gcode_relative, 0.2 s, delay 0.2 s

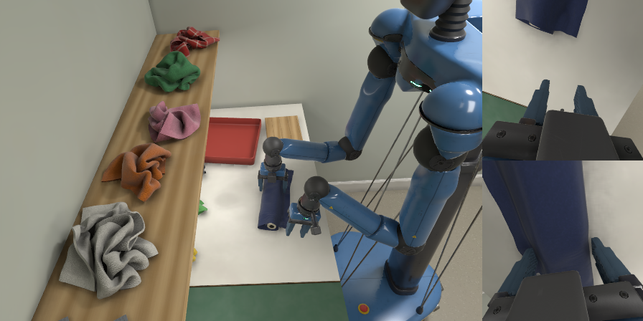R 461 -135 787, 2 0 -100, 99 -15 2, 86. L 397 127 847, 26 0 -97, -97 0 -26, 40. Base. Camera 497 844 1855, 6 -73 -68, -100 -1 -8

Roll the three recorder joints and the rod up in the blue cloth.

T1 G91 G1 X1.2 Y9.9 Z0.1
